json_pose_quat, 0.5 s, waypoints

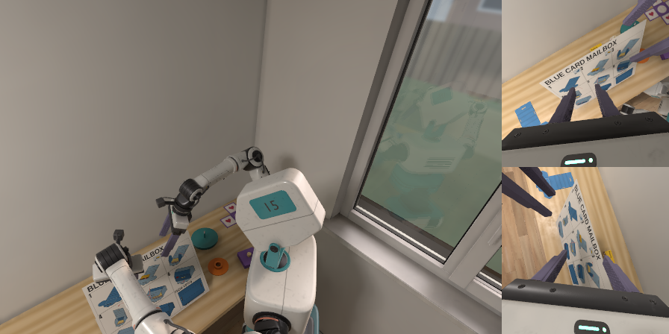R 483 -36 337, 37 21 -91, 49 -87 0, 89. L 540 128 334, 22 -36 -91, -86 -51 0, 48. Base. Camera 84 636 1218, 12 -81 -57, -98 -19 7
{"right": {"position": [0.483, -0.036, 0.337], "rotation": [0.054, -0.945, -0.246, -0.209], "gripper": 0.089}, "left": {"position": [0.540, 0.128, 0.334], "rotation": [0.105, 0.847, -0.485, 0.189], "gripper": 0.048}, "base": [0.000, 0.000, 0.000]}

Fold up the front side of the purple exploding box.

{"right": {"position": [0.482, -0.036, 0.337]}, "left": {"position": [0.540, 0.128, 0.335]}, "base": [0.013, 0.000, -0.011]}
